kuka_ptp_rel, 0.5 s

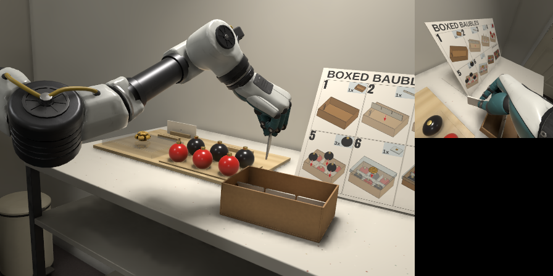R joints 25 60 90 32 -75 79, 529 -614 142, 43 16 -89, 33 -94 -1, 0, tips 15 42 125, 16 55 126, 6 44 66, -10 41 59, -22 41 54. Torso joints 289. Base. Camera -175 -967 315, 78 57 -25, 60 -80 5

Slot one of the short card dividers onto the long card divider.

PTP_REL {A1 -11.61, A2 11.35, A3 -5.95, A4 4.01, A5 7.58, A6 14.94}
GRIP(0.1)
